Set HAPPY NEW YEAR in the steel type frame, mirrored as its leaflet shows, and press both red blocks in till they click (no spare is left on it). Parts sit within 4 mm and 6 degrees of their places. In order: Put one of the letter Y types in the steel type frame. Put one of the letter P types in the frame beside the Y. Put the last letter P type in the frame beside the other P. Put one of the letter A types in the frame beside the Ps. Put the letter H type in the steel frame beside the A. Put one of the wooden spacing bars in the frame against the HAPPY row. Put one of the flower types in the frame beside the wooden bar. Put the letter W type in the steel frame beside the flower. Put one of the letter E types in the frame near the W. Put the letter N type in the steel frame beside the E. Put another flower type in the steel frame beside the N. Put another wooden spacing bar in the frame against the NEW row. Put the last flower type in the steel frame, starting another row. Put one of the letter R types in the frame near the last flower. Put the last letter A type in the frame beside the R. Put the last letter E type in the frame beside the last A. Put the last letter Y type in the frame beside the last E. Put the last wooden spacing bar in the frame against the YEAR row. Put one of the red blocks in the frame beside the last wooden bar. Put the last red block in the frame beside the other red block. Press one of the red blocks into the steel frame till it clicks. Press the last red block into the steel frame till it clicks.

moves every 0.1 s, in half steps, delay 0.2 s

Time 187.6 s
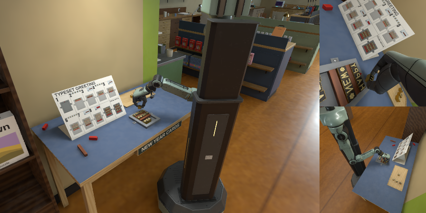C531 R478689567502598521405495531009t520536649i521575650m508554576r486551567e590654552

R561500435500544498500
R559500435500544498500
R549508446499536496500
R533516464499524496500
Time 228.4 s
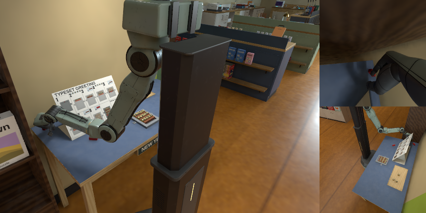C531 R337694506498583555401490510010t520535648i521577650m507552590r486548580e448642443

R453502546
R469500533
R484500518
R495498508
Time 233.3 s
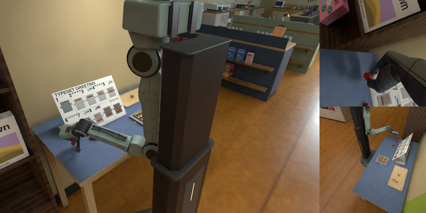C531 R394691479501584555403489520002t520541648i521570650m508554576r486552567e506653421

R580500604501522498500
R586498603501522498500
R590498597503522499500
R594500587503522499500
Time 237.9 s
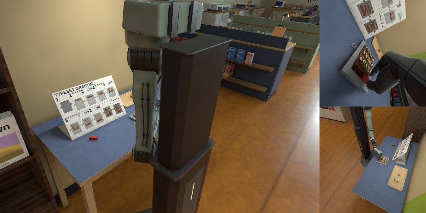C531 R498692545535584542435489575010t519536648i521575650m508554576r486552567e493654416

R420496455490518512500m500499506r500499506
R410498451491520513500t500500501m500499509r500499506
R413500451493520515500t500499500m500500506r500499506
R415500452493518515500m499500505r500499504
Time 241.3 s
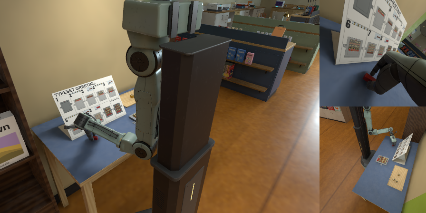C531 R410700493500599511502489599008t519536648i521575650m508552590r486548579e493654425

Rt500499500i500498500
Rt500504499i501494498m500500499
Rt501510497i502489496m500500496r500500497
R498498499t501515496i502487495
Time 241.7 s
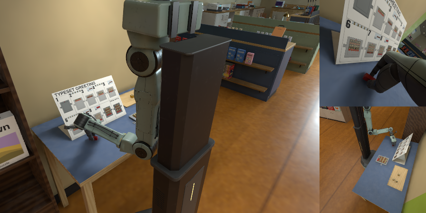C531 R410700493500599511502489599004t519538649i521571651m508552590r486548579e493654425

R498484499m500500496r500500496
R500468500t502515496i502488496m500500496r500500497
R503456502m500500496r500500497
R508450505500498500500m500500496r500501497
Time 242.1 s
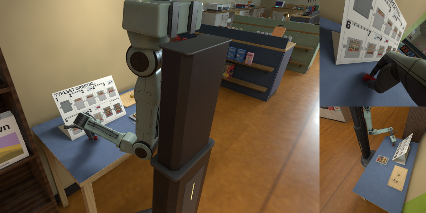C531 R410697493500599511502489599002t519539648i522569650m508552585r486548575e493654425

R524466518500492500500
R544488531500486500500m500500496r500501497
R559498541500482500500
R568500546500480500500m500500497r500501497
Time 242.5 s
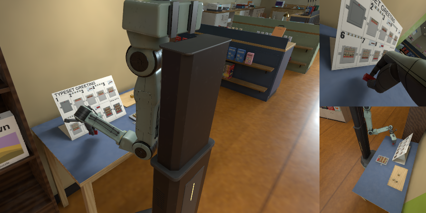C531 R413689496499599510498489599002t519540648i522569650m508553581r486549572e496654423

R570500546503480499500m500501497r500501497
R568500542503480499500
R565500540502482501500
R565500540502482501500
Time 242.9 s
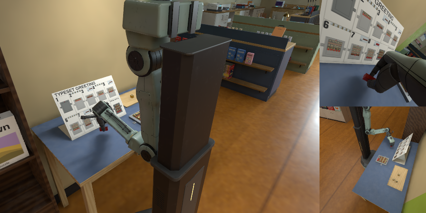C531 R428689505498599510482490598002t519540648i522569650m508553576r486551568e503653415

R563500539503482499500
R564500537503484499500
R565500535501484498500
R565500535501482498500
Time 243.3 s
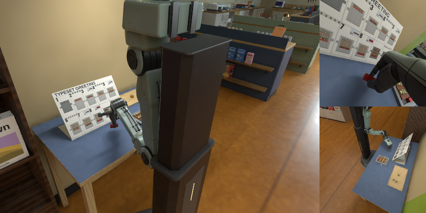C531 R442689514496599510468489594002t519540648i522569650m508554576r486551568e502653409

R565500535501482498500
R567500532501482498500
R570500531501482498500
R572500532501482498500
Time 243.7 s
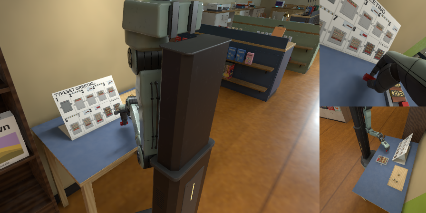C531 R457689522495599510456489589002t519540648i522569650m508554576r486551568e496653410

R578502534498480499500
R581502536498478499500t503514496r500501500
R584500536501476498500
R585500534501476498500
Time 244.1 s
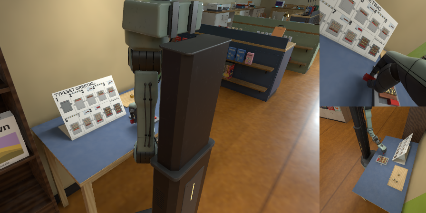C531 R474689529493599509443489581002t519540648i522569650m508554576r486551568e493654421

R572504528498480499500
R547512519498488499500
R525514509499494497500
R508508503
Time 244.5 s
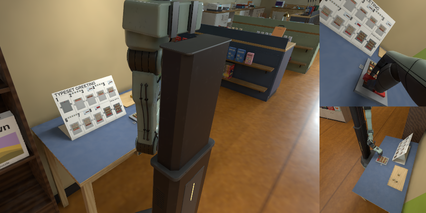C531 R490690536491599508430488570002t520540649i522569650m508554576r486552568e496654433

hold
hold
hold
R500506500
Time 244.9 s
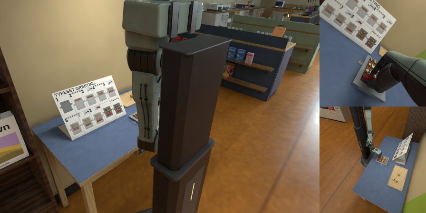C531 R492692537492599508429489569002t520540649i522569650m508554576r486552568e497654434

R500512500498502499500
R500514500498504499500
R500510500
R499506502
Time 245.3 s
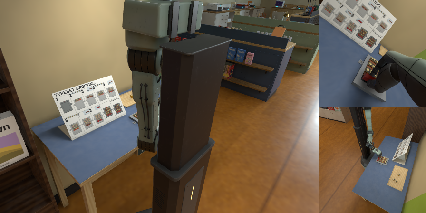C531 R492693537493599507429490570002t520540649i522569650m508554576r486552568e497654434

R496502502
R496502502
hold
R500502500
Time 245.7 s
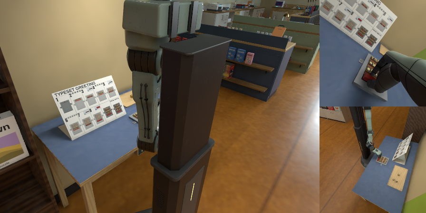C531 R492695537493599507430490571002t520540649i522569650m508554576r486552568e497654434

R503502499
R501502498
hold
hold
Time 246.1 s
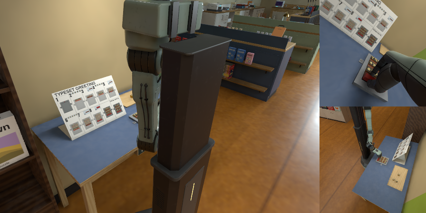C531 R492695537493599507430490571002t520540649i522569650m508554576r486552568e496654434

R500500500
Rt503511497i501491497
Rt501504499i500497499
R500502500t500499500i500501500
hold
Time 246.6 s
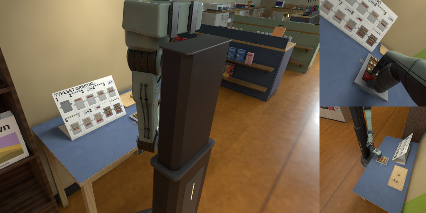C531 R492695537493599507430490571003t520540649i521570650m508554576r486552568e496654434

hold
Rt500499500i500501500
R500498500t500497500i500503500
R500490500t500496500i500504500
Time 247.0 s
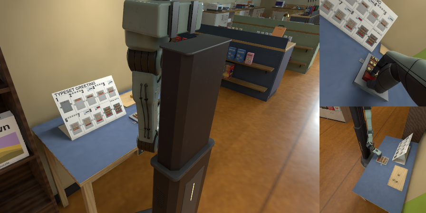C531 R492696537493599507430490571005t520538649i521571650m508554576r486552568e496654434

R500482500t500498500m500500502r500499502
R506484499496494495500t500501500i499502500r500498506
R510490495489488491500t500501500i499501500m500499508r500497508
R516494494487484487500m500499505r500498508
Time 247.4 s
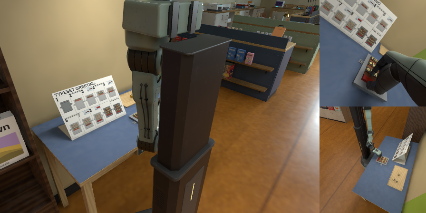C531 R492693537493600507429490570010t520535649i521575650m508554577r486551569e497654435

R517498492487482484500m499500509r500499506
R510504495490488489500m499500506
R504510498m500500506r500500502
R500514500
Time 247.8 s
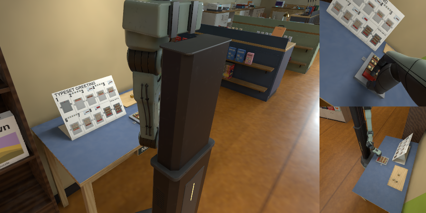C531 R496692535503600498421504562009t520536649i521576650m508552585r486548578e498653441

R500516500
R501520498i500501500
R501526498
R502528497i500503501
